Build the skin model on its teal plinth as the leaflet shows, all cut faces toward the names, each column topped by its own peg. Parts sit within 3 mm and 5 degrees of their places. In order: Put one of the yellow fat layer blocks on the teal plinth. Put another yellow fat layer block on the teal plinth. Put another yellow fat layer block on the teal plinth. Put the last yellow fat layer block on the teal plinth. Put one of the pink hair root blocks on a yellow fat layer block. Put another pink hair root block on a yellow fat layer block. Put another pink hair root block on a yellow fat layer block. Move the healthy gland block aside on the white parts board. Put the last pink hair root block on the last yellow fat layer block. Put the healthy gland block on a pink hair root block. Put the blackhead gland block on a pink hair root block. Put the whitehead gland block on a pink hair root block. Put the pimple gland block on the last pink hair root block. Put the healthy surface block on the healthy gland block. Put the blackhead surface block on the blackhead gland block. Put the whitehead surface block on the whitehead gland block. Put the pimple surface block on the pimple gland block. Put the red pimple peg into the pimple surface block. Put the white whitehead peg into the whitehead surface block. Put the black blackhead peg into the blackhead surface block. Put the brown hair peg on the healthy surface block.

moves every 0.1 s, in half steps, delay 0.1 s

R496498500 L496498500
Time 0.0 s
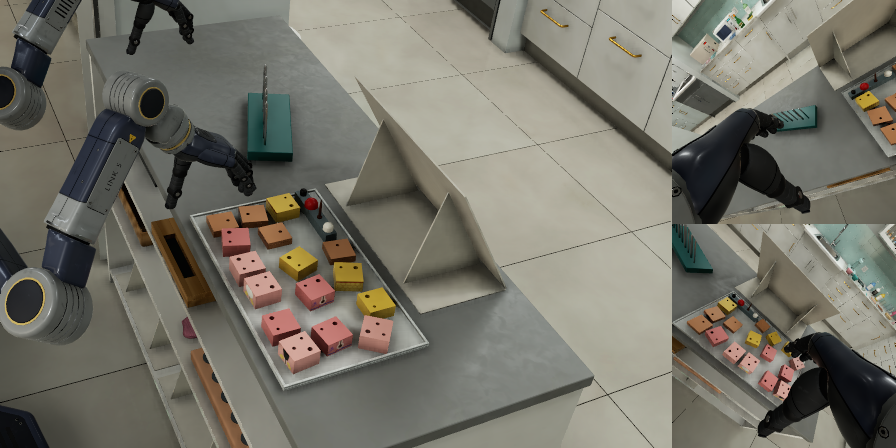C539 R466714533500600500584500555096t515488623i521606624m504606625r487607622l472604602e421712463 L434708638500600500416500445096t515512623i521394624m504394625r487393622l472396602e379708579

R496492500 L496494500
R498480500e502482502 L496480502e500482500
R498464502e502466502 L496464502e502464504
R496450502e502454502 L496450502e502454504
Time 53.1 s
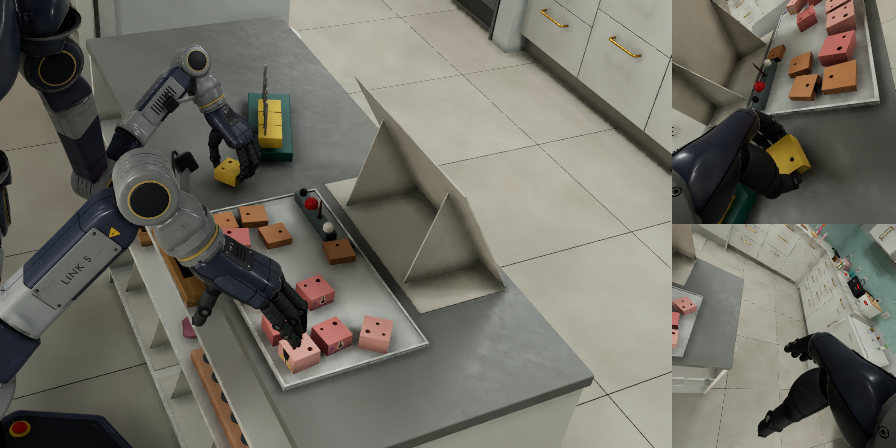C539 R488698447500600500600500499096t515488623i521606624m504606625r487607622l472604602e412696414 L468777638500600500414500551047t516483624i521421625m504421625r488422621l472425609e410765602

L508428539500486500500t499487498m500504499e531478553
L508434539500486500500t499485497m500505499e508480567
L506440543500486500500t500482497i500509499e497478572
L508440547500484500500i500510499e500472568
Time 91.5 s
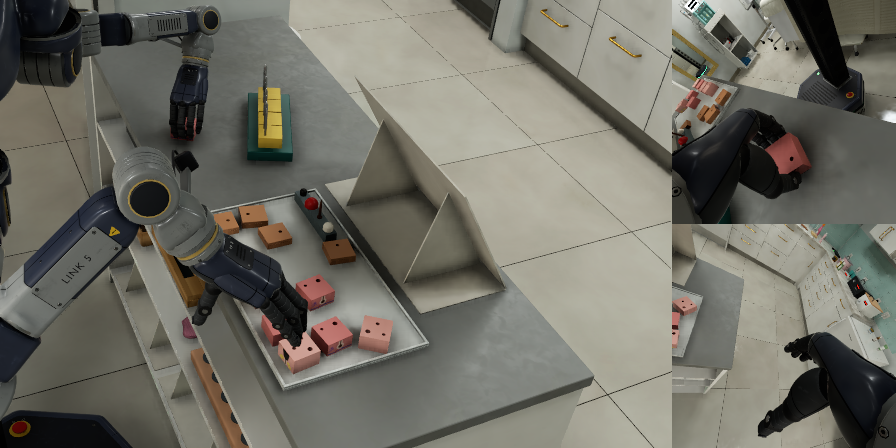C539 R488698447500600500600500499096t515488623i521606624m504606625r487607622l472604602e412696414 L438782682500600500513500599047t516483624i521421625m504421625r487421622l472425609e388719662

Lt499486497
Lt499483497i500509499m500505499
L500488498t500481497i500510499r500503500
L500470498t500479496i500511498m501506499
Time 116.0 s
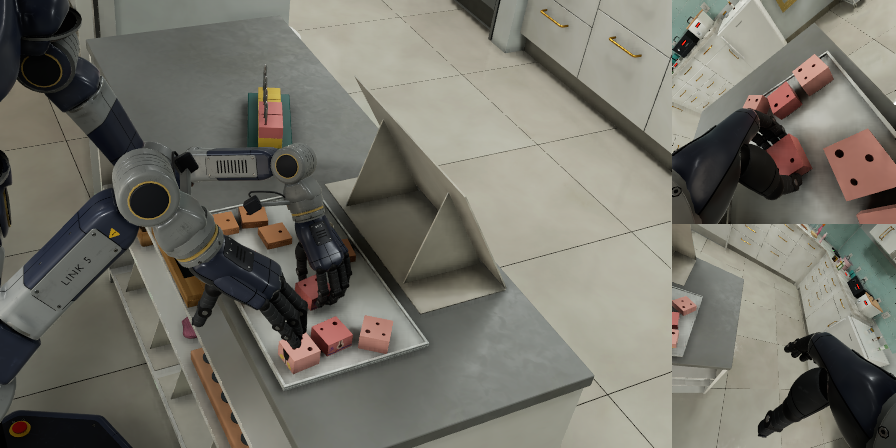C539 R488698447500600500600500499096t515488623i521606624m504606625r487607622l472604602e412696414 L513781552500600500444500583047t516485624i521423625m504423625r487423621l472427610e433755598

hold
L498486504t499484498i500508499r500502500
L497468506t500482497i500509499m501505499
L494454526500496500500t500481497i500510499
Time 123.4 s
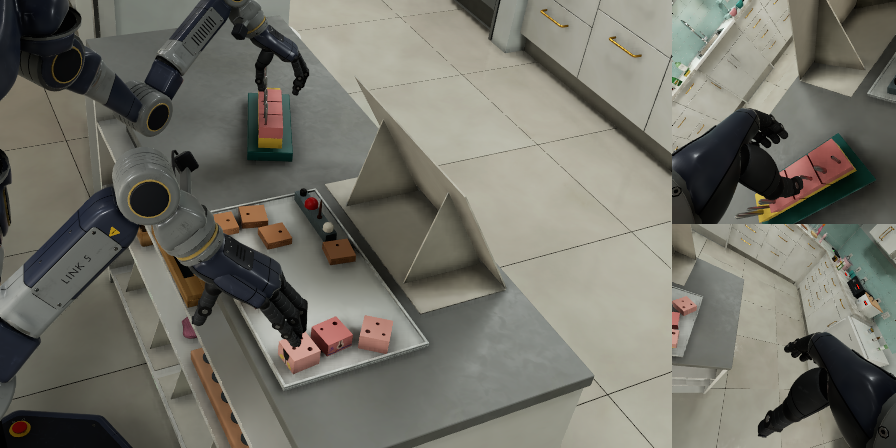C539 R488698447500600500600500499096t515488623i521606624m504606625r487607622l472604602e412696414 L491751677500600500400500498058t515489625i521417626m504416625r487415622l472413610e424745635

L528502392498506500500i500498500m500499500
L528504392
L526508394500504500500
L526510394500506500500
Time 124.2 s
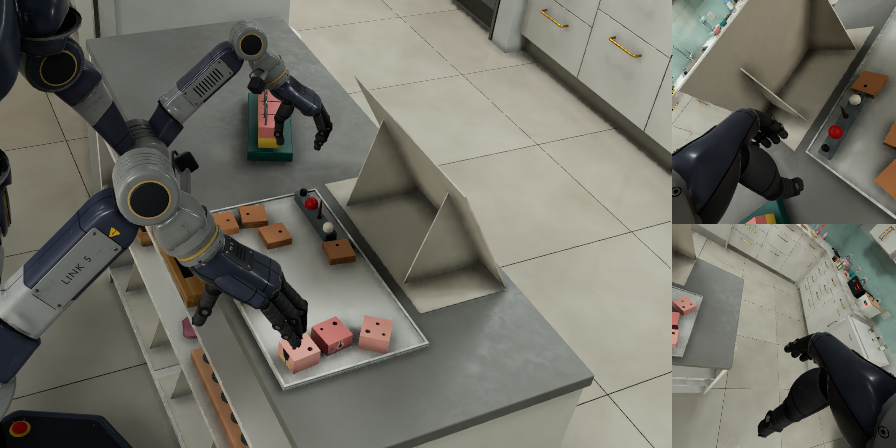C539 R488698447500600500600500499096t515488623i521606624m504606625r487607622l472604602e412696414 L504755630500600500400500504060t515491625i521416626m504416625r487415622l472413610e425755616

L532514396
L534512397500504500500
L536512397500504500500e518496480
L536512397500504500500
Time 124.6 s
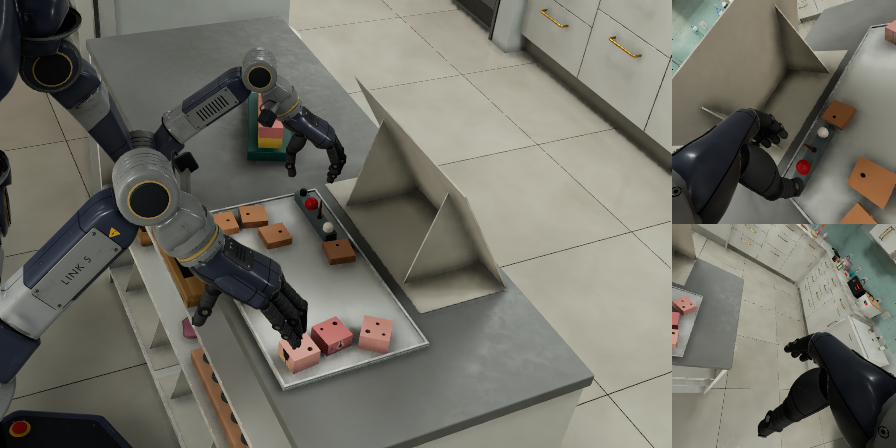C539 R488698447500600500600500499096t515488623i521606624m504606625r487607622l472604602e412696414 L511758607500600500400500508060t515491625i521416626m504416625r487415622l472413610e427757609

L535512399500506498500
L537512399
L537514399498504500500
L536512397498504500500
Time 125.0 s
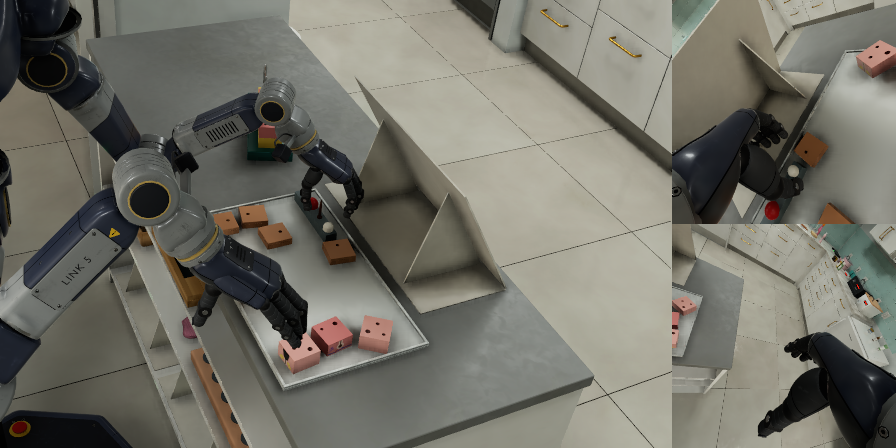C539 R488698447500600500600500499096t515488623i521606624m504606625r487607622l472604602e412696414 L520761585500600500401500511060t515491625i521416626m504416625r487415622l472413610e433755603

L535512399500504498500
L535512399500504498500
L537512399500504498500
L537512399498504498500
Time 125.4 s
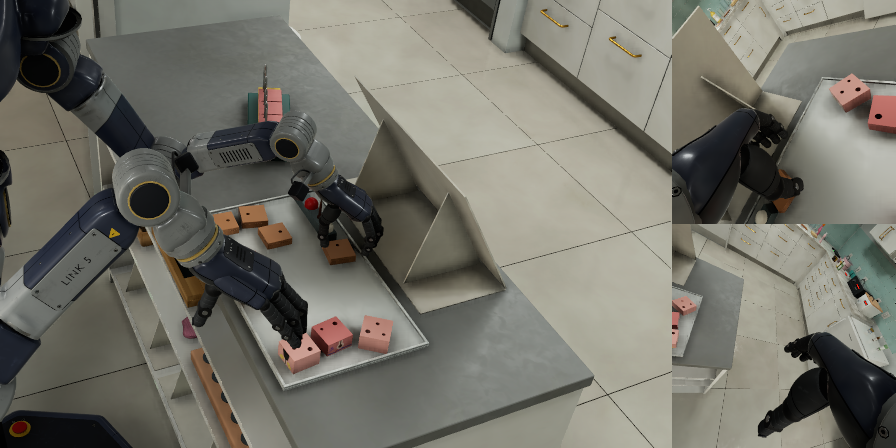C539 R488698447500600500600500499096t515488623i521606624m504606625r487607622l472604602e412696414 L527763565500600500401500514060t515491625i521416626m504416625r487415622l472413610e440750596

L535512399498504498500
L535512399500506498500
L535510403
L529508420
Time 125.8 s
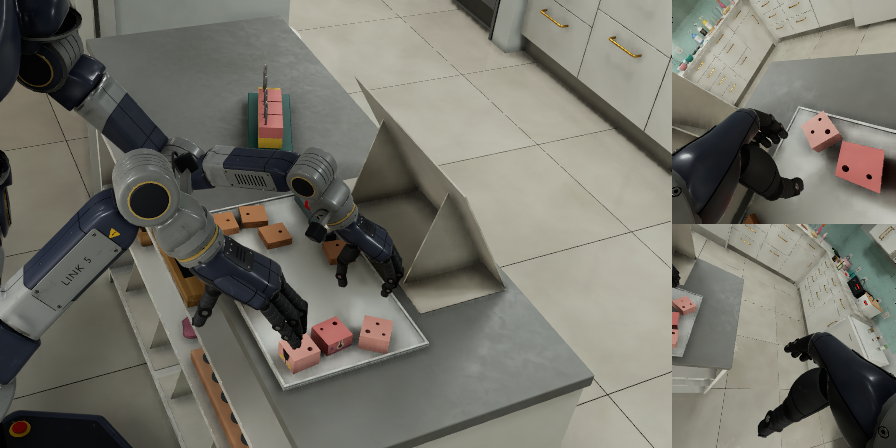C539 R488698447500600500600500499096t515488623i521606624m504606625r487607622l472604602e412696414 L536767539500600501402500518060t515491625i521416626m504416625r487415622l473413610e448742585

L521504444498502498500
L511502473
hold
hold
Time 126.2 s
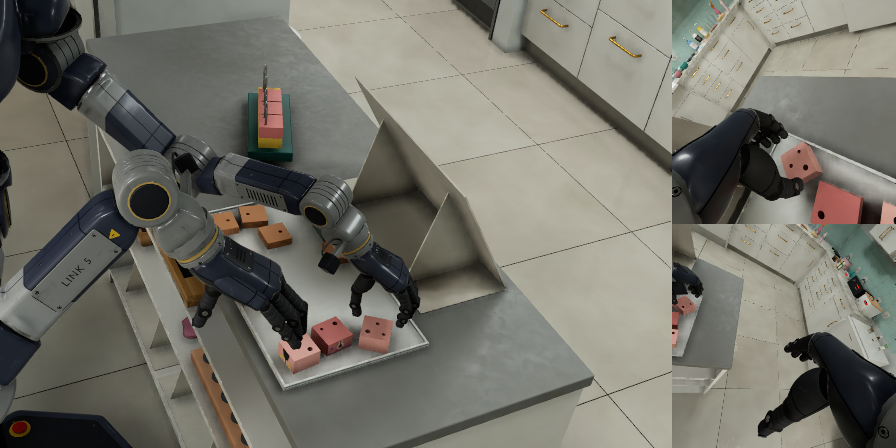C539 R488698447500600500600500499096t515488623i521606624m504606625r487607622l472604602e412696414 L541768526500600500402500519060t515491625i521416626m504416625r487415622l473413610e453734576

hold
hold
hold
L498498504
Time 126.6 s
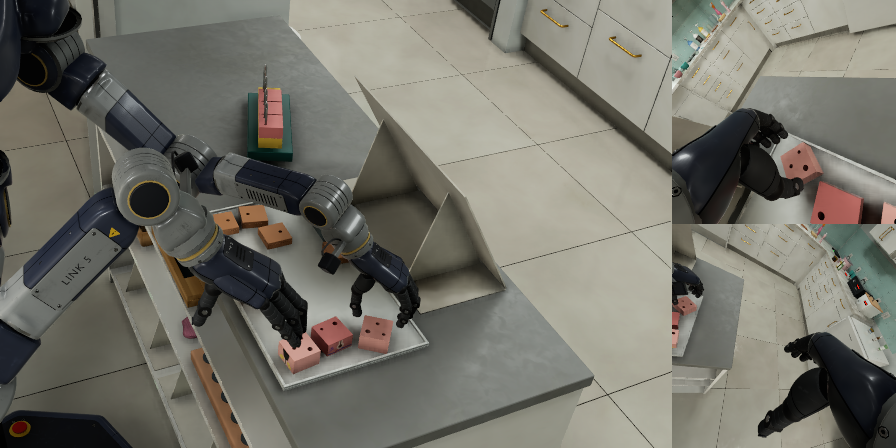C539 R488698447500600500600500499096t515488623i521606624m504606625r487607622l472604602e412696414 L541769526501600500402501519060t515491625i521416626m504416625r487415622l473413610e453735576

hold
hold
L498498504
hold
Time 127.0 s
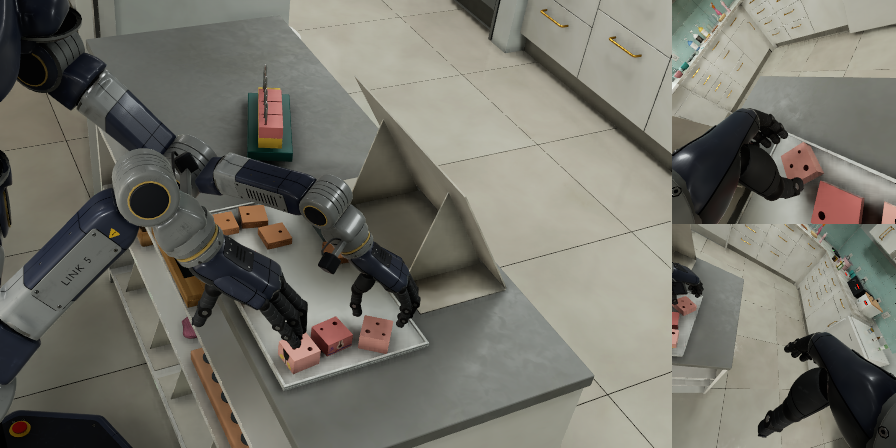C539 R488698447500600500600500499096t515488623i521606624m504606625r487607622l472604602e412696414 L541768526501600500402501519060t515491625i521416626m504416625r487415622l473413610e453735576

hold
L498512502500500502500
L496526502
L496534502
L498536502t500497500i500504500m500504500r500504500l500503500
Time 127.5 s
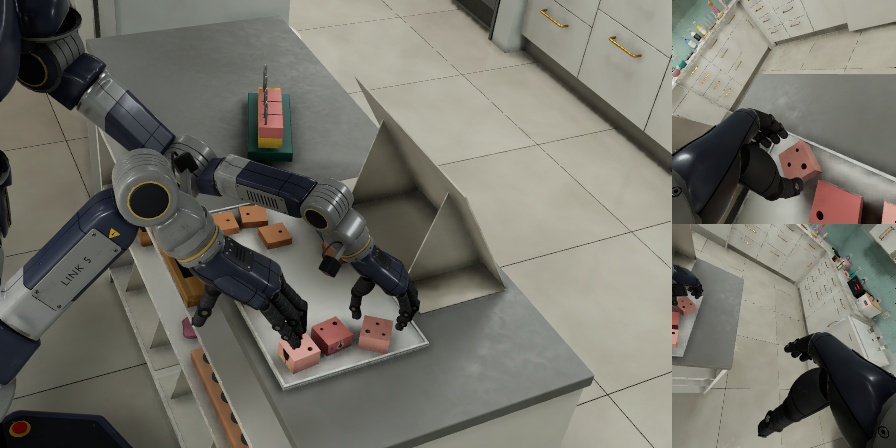C539 R488698447500600500600500499096t515488623i521606624m504606625r487607622l472604602e412696414 L541771526500600500402500519060t515491625i521416626m504416625r487415622l473413610e452735576

L498534502t500496500i500505500m500505500r500505500l500504500
L496528502i500505500m500505500r500505500
L496516502t500496500i500505500m500505500r500505500l500503500
Lt500496500i500504500m500504500r500504500l500503500
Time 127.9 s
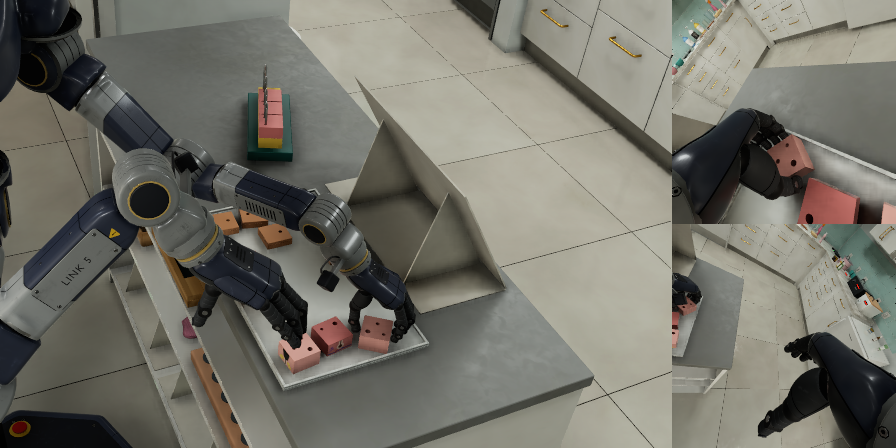C539 R488698447500600500600500499096t515488623i521606624m504606625r487607622l472604602e412696414 L541779526500600500402500519053t515487625i521420626m504420625r487419622l473417610e451737576

Lt500501500i500501500m500501500r500504500l500504500
L498498502t500489498i500505499m500502499r500505500l500506500
Lt501476495i500511498m500505498r500503499
Lt502467492i499515497m500508498r500504499
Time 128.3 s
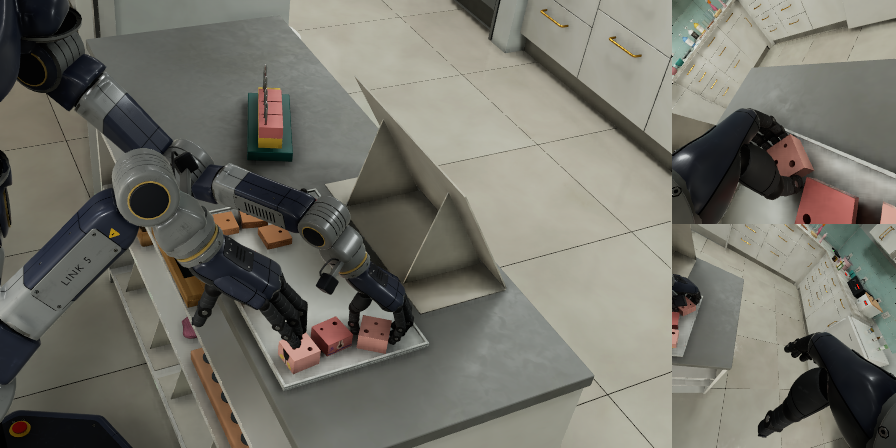C539 R488698447500600500600500499096t515488623i521606624m504606625r487607622l472604602e412696414 L541780526500600500402500519050t515487625i521423625m504422625r487423622l472422610e451737576

L498494502t501471493
L498480502t501473494i500516497m500509498l500503500
L497462506500502500500t500476495i500514498m500508499
L488448525500506500500t500479496i500512498m500507499r501503499e504502524
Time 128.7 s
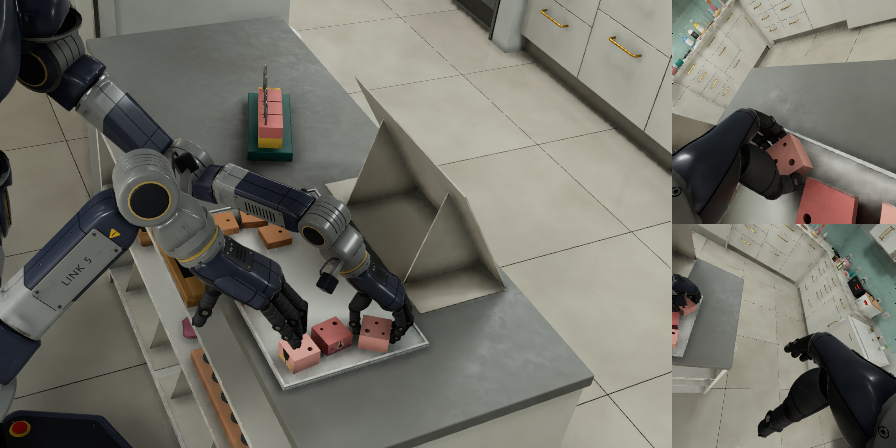C539 R488698447500600500600500499096t515488623i521606624m504606625r487607622l472604602e412696414 L541778526500600500402500519047t516484624i521423625m504423625r487423622l472425610e451737576

L475446550500510500500t499482497i500510499m500506499e496518544
L463468573500514500500t499486498i500509499m500505499r500502500e479536554
L456492586498516500500t499488498i500507499m501504499r500501500e466546559
L456518590500518502500t499489498
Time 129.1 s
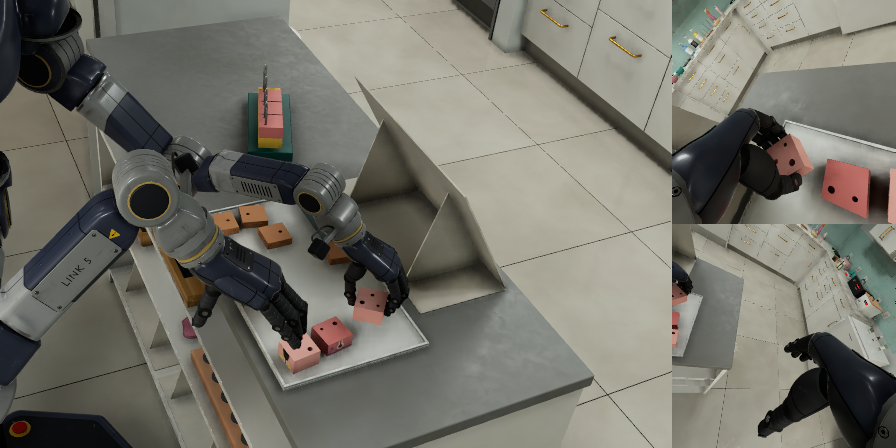C539 R488698447500600500600500499096t515488623i521606624m504606625r487607622l472604602e412696414 L537769535500600500403500526047t516485624i521423625m504423625r488423621l472427610e449741584

L458534583500520502500t499489499i500506499
L468542563500516500500t499486498i500507499
L478540542500512500500t500483498i500508499m500505499r500502500
L488530521t501481497i500509499
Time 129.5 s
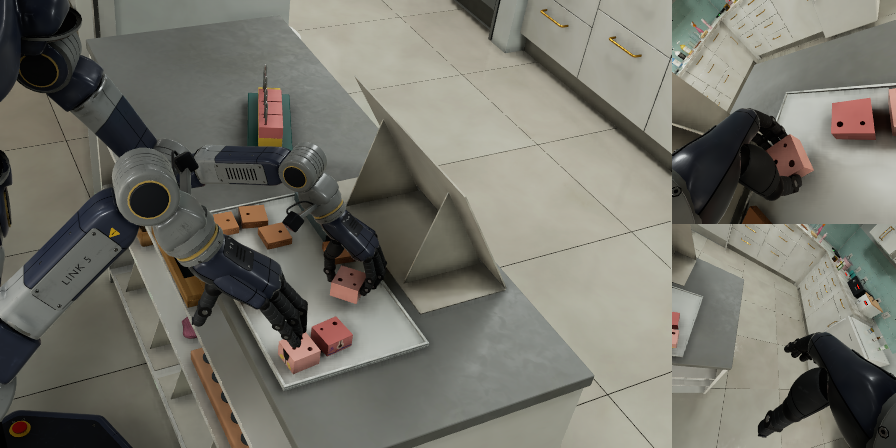C539 R488698447500600500600500499096t515488623i521606624m504606625r487607622l472604602e412696414 L529775552500600500408501538048t515486624i521423625m504423625r487423622l472427610e439751595

L495518508
L498508502t501482498r500503499
hold
Lt501484498i499508499
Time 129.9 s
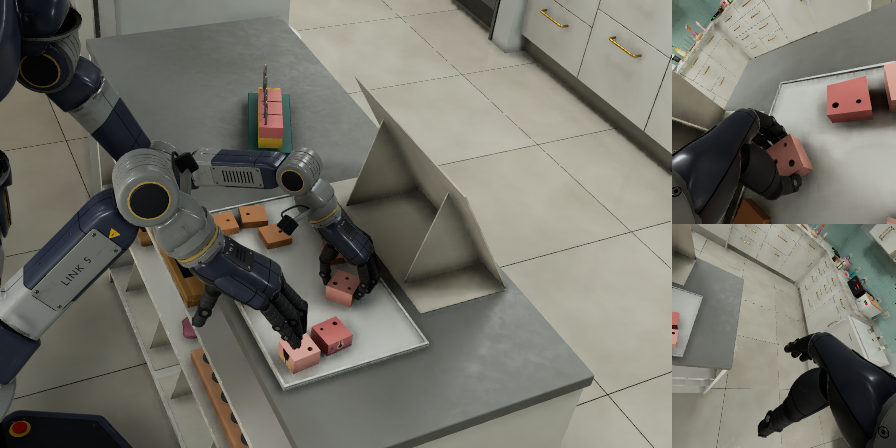C539 R488698447500600500600500499096t515488623i521606624m504606625r487607622l472604602e412696414 L528780554500600500409500541047t515485624i521423625m504423625r487423622l472427610e437753596

hold
Lt500489498i500506499m500503499r500501500
Lt500496500i500502500m500501500
L498498502t500501500i501499500m500499500r500499500l500499500
L498496502t500502500i500498500m500498500r500498500l500497500
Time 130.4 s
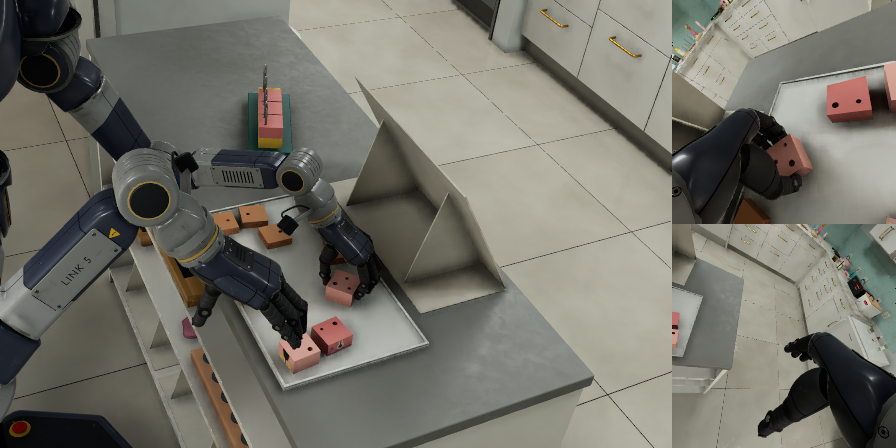C539 R488698447500600500600500499096t515488623i521606624m504606625r487607622l472604602e412696414 L528780554500600500409500541049t515486624i521423625m504423625r487423622l472427610e437753596

Lt500503500i500497500m500496500r500496500l500496500
L498496502t500504500i500496500m500496500r500495500l500495500
L498496502t500507500i500492500m500492500r500491500l500486500
L498496502t500505500
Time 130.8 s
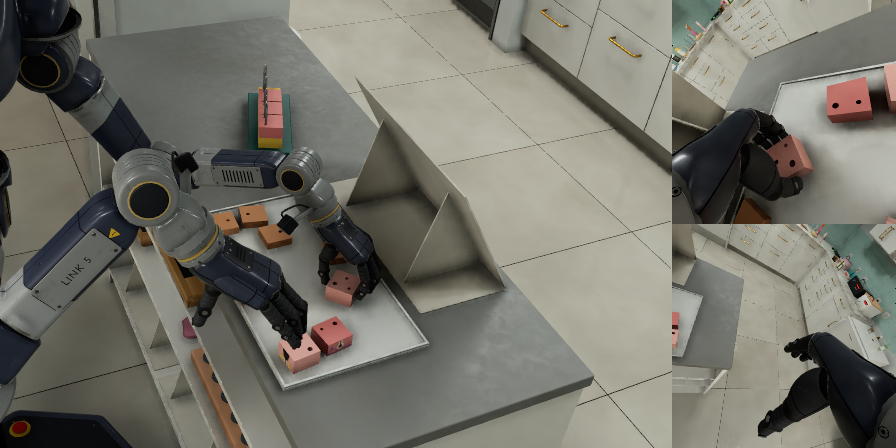C539 R488698447500600500600500499096t515488623i521606624m504606625r487607622l472604602e412696414 L528779554500600500409500541055t515489625i521420626m504419625r487419621l472423610e437753596

L498492502l500492499
L496474500
L495456491500502500500
L493454469500514500500
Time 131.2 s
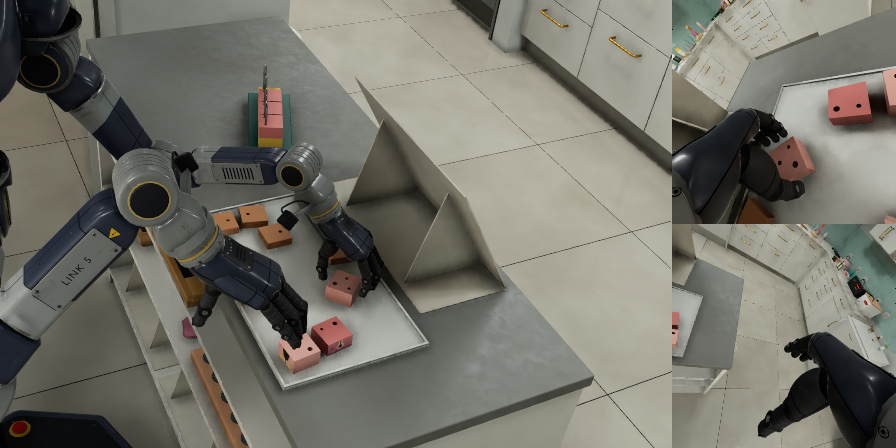C539 R488698447500600500600500499096t515488623i521606624m504606625r487607622l472604602e412696414 L527775554500600500409500541067t515494625i521413625m504413625r487412621l472411609e438752596

L487464447500528500500
L482476432500536500500
L479484422500538500500
L479486418500538500500
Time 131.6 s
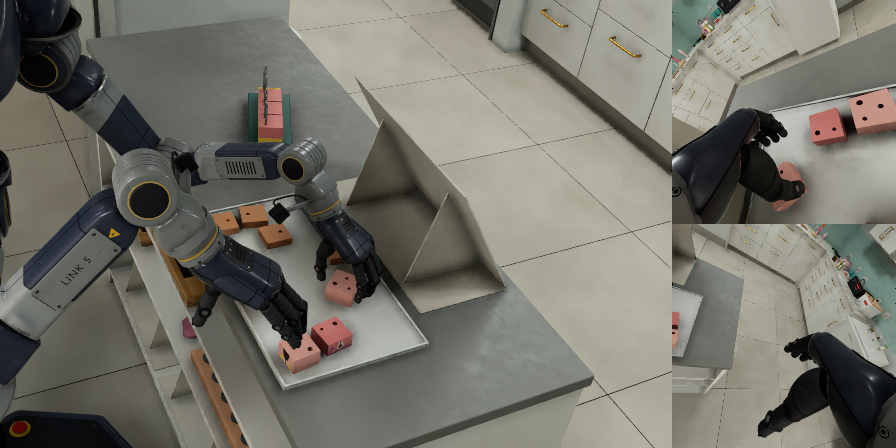C539 R488698447500600500600500499096t515488623i521606624m504606625r487607622l472604602e412696414 L525769541500600500419500559067t515494625i521413625m504413625r487412621l472411609e442749594

L479490420498536500500
L484502438498534500500
L490514461498532500500
L493510483498520500500
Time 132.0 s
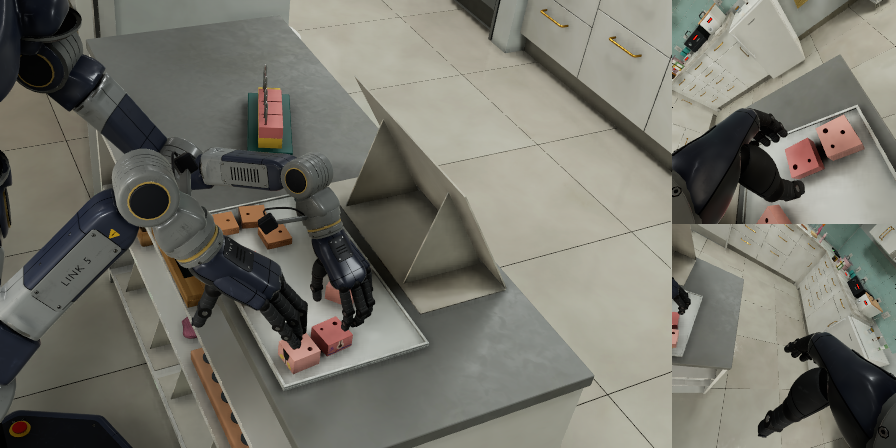C539 R488698447500600500600500499096t515488623i521606624m504606625r487607622l472604602e412696414 L521768526500600500438500579067t515494625i521413625m504413625r487412621l472411609e446745588

L496502498
hold
hold
L500512502500500500500
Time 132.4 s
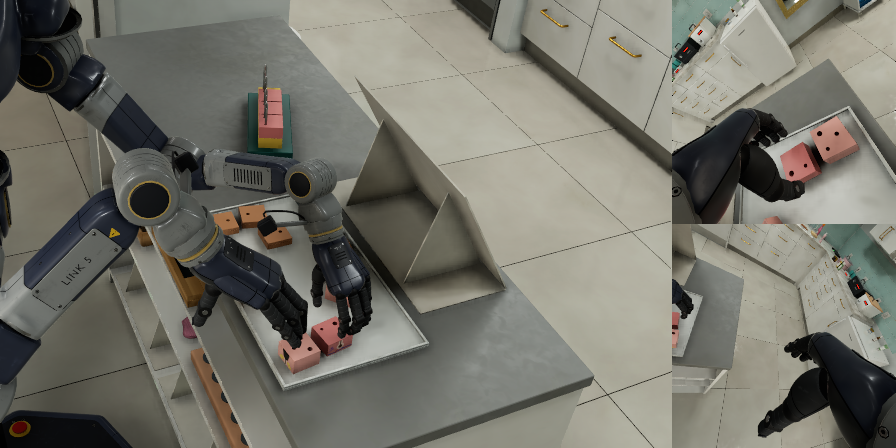C539 R488698447500600500600500499096t515488623i521606624m504606625r487607622l472604602e412696414 L521769524500600500443500582067t515494625i521413625m504413625r487412621l472411609e447744587

L500526502
L498536502
L498538502500500498500t500496500i500504500m500504500r500504500l501503500
L498536502t500488500i500511500m500511500r500512500l501511500
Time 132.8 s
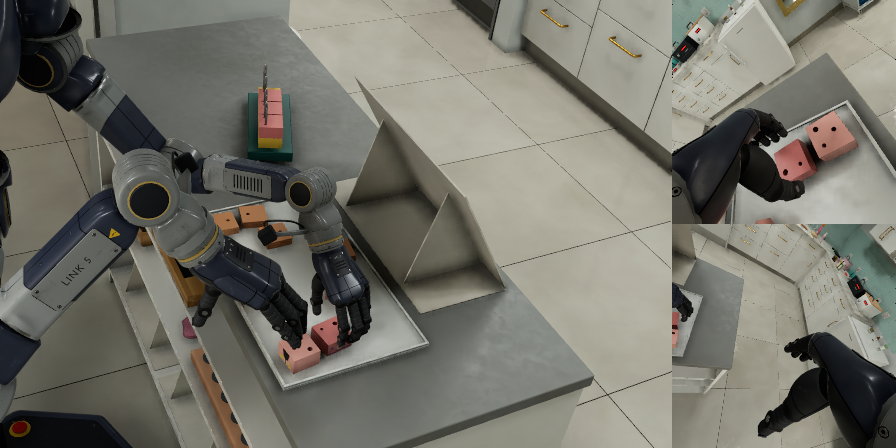C539 R488698447500600500600500499096t515488623i521606624m504606625r487607622l472604602e412696414 L521775524500600500443500582067t515494625i521413625m504413625r487412621l472411609e446745587

L498528502t500492500i500504500m500502500r500506500l500505500
L498514502t500499500i500502500m500502500l500500499
Lt500499500i500502500m500501500r500505500l500504500
Lt501487498i499509499m500506499r500504500l500504500
